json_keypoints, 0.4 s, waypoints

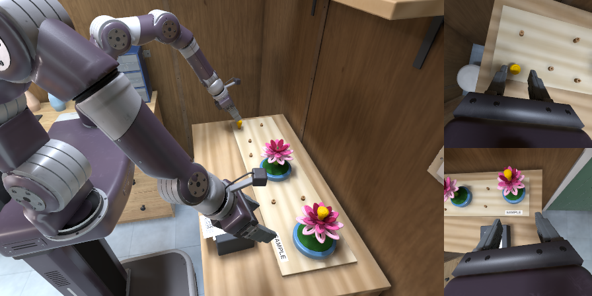R 435 -268 239, 62 8 -78, 13 -99 0, 69. L 550 382 95, 50 -1 -87, -2 -100 0, 45. Base. Camera 314 -562 699, 13 76 -63, 98 -21 -5
{"right": {"points": [360.5, -278.0, 331.9, 429.9, -224.1, 238.7, 441.1, -312.8, 238.7]}, "left": {"points": [489.7, 383.1, 198.9, 549.2, 349.8, 94.9, 550.3, 414.9, 95.1]}, "base": [0.0, 0.0, 0.000]}

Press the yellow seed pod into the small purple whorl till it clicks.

{"right": {"points": [360.7, -278.0, 331.8, 430.1, -224.1, 238.6, 441.3, -312.7, 238.5]}, "left": {"points": [505.4, 387.4, 166.0, 564.9, 354.1, 62.0, 566.0, 419.1, 62.1]}, "base": [-0.1, 0.0, 0.000]}
